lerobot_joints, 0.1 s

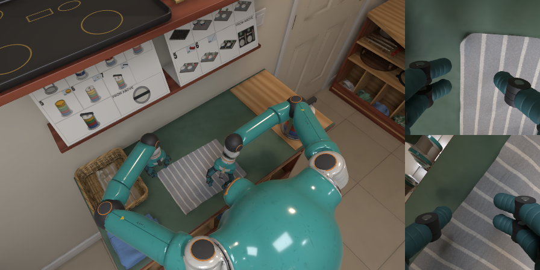R joints 76 49 -75 125 82 -62 48, 296 -5 79, -13 40 -91, 76 63 17, 40, tips 0 -29 146, 12 28 147, -12 28 146. L joints 79 51 -70 91 82 -84 148, 502 172 77, 1 0 -100, 5 -100 0, 40, tips 0 29 145, 12 -28 147, -12 -28 147. Torso joints 479. Base. Camera -70 280 1148, 48 -29 -83, -55 -84 -3
{"right_j1.pos": 75.8, "right_j2.pos": 48.6, "right_j3.pos": -75.3, "right_j4.pos": 124.9, "right_j5.pos": 81.9, "right_j6.pos": -62.3, "right_j7.pos": 48.0, "right_grip.pos": 32, "right_thumb_x.pos": 0.0, "right_thumb_y.pos": -28.9, "right_thumb_z.pos": 145.6, "right_index_x.pos": 11.5, "right_index_y.pos": 28.2, "right_index_z.pos": 146.7, "right_middle_x.pos": -11.5, "right_middle_y.pos": 27.7, "right_middle_z.pos": 146.5, "left_j1.pos": 78.6, "left_j2.pos": 51.0, "left_j3.pos": -69.7, "left_j4.pos": 90.7, "left_j5.pos": 82.5, "left_j6.pos": -84.0, "left_j7.pos": 148.4, "left_grip.pos": 32, "left_thumb_x.pos": 0.0, "left_thumb_y.pos": 29.4, "left_thumb_z.pos": 145.2, "left_index_x.pos": 11.5, "left_index_y.pos": -27.9, "left_index_z.pos": 146.6, "left_middle_x.pos": -11.5, "left_middle_y.pos": -28.2, "left_middle_z.pos": 146.5, "t1.pos": 478.6, "forward.pos": 0.0, "left.pos": 0.0, "turn_left.pos": 0.0}

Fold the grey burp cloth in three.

{"right_j1.pos": 79.8, "right_j2.pos": 41.9, "right_j3.pos": -76.8, "right_j4.pos": 120.9, "right_j5.pos": 81.9, "right_j6.pos": -66.0, "right_j7.pos": 44.7, "right_grip.pos": 32, "right_thumb_x.pos": 0.0, "right_thumb_y.pos": -28.8, "right_thumb_z.pos": 145.6, "right_index_x.pos": 11.5, "right_index_y.pos": 28.7, "right_index_z.pos": 146.5, "right_middle_x.pos": -11.5, "right_middle_y.pos": 28.1, "right_middle_z.pos": 146.5, "left_j1.pos": 78.6, "left_j2.pos": 51.0, "left_j3.pos": -69.6, "left_j4.pos": 90.7, "left_j5.pos": 82.5, "left_j6.pos": -84.0, "left_j7.pos": 148.3, "left_grip.pos": 32, "left_thumb_x.pos": 0.0, "left_thumb_y.pos": 29.2, "left_thumb_z.pos": 145.2, "left_index_x.pos": 11.5, "left_index_y.pos": -28.6, "left_index_z.pos": 146.4, "left_middle_x.pos": -11.5, "left_middle_y.pos": -28.2, "left_middle_z.pos": 146.6, "t1.pos": 478.6, "forward.pos": 0.0, "left.pos": 0.0, "turn_left.pos": 0.0}
